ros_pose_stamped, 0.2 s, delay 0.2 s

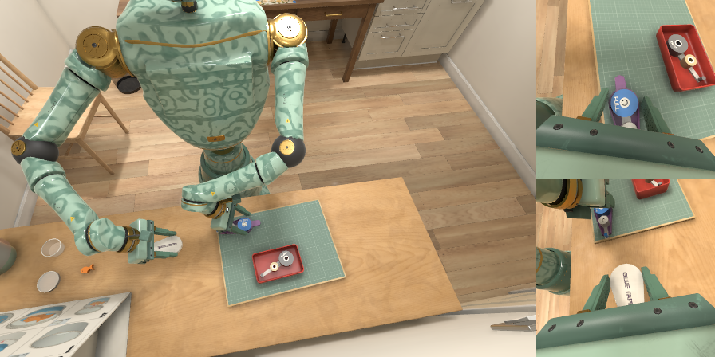R 479 -162 932, -3 61 -79, 100 6 1, 54. L 428 62 888, 17 60 -78, 96 -28 -1, 58. Base. Camera 725 76 1727, -47 9 -88, 15 99 2
right_pose: {position: {x: 0.4788, y: -0.1617, z: 0.9325}, orientation: {x: -0.647, y: -0.690, z: -0.226, w: 0.234}}
right_gripper: {position: 0.0542}
left_pose: {position: {x: 0.4281, y: 0.0616, z: 0.8876}, orientation: {x: -0.757, y: -0.565, z: -0.261, w: 0.200}}
left_gripper: {position: 0.0577}
base: {forward: 0.0000, left: 0.0000, turn_left: 0.000}

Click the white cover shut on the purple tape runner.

right_pose: {position: {x: 0.4515, y: -0.1144, z: 0.9322}, orientation: {x: -0.648, y: -0.689, z: -0.226, w: 0.234}}
right_gripper: {position: 0.0443}
left_pose: {position: {x: 0.4209, y: 0.0860, z: 0.9290}, orientation: {x: -0.756, y: -0.565, z: -0.261, w: 0.200}}
base: {forward: 0.0001, left: 0.0000, turn_left: 0.000}
